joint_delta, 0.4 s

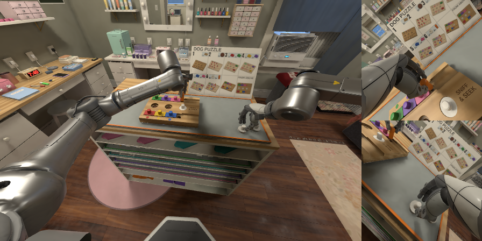R joints 78 88 -77 124 -115 54 -122, 538 -279 915, 4 1 -100, 99 14 4, 28, tips 15 28 134, 25 73 135, 7 72 135, -11 44 71. L joints 69 33 -52 101 43 -85 56, 726 23 958, 6 -1 -100, -96 26 -7, 16, tips 16 -34 134, 26 -67 135, 7 -65 136, -11 -47 60. Torso joints 622. Camera 137 2 1323, 71 3 -70, 5 -100 0

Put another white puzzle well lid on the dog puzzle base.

R490495497501484494510486t501506500i500491500m500492500r500500499 L492498496499492507500485t499487496i499507498m500507497r500501500
